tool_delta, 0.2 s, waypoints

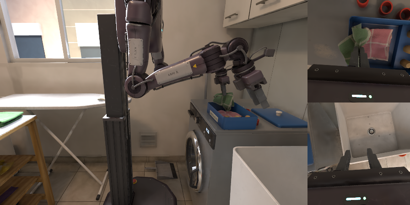R 371 173 542, 52 85 -12, -10 -8 -99, 41. L 454 263 1024, 27 96 5, 1 5 -100, 2. Base. Camera 407, 0 30 95, 100 0 0

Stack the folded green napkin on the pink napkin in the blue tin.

R500500501500500500500 L494521529512474502498 B500500500
